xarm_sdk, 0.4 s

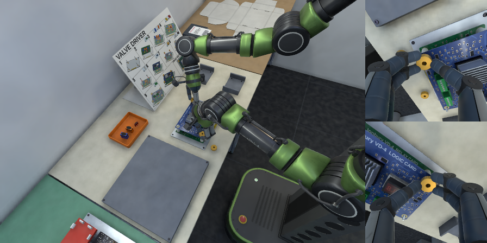R 563 -59 53, 0 -1 -100, 67 -75 0, 13, tips 0 -15 144, 12 15 146, -12 16 146. L 457 83 54, 0 0 -100, 90 -44 0, 13, tips 0 15 144, 12 -16 146, -12 -15 146. Base. Camera 283 507 766, 30 -50 -81, -88 -46 -5
right.set_servo_cartesian([563.2, -58.7, 53.2, 179.8, 0.4, 41.8])
right.set_gripper_position(89)
right.move_thumb(0.0, -14.8, 144.5)
right.move_index(11.5, 15.4, 146.1)
right.move_middle(-11.5, 15.8, 146.1)
left.set_servo_cartesian([456.7, 83.4, 53.7, 179.9, -0.1, 63.8])
left.set_gripper_position(90)
left.move_thumb(0.0, 14.9, 144.0)
left.move_index(11.5, -16.0, 145.7)
left.move_middle(-11.5, -14.9, 145.6)
base.move(0.0, 0.0, 0.0)

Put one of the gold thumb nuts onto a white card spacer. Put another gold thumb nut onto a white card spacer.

right.set_servo_cartesian([563.6, -59.6, 50.0, 179.8, 0.3, 41.7])
right.set_gripper_position(0)
right.move_thumb(0.0, -0.6, 138.7)
right.move_index(11.5, 3.5, 141.9)
right.move_middle(-11.5, 3.6, 141.8)
left.set_servo_cartesian([456.5, 84.1, 51.0, 179.9, -0.1, 63.7])
left.set_gripper_position(0)
left.move_thumb(0.0, 1.4, 138.3)
left.move_index(11.5, -4.3, 141.6)
left.move_middle(-11.5, -3.2, 140.9)
base.move(-0.1, 0.2, 0.0)
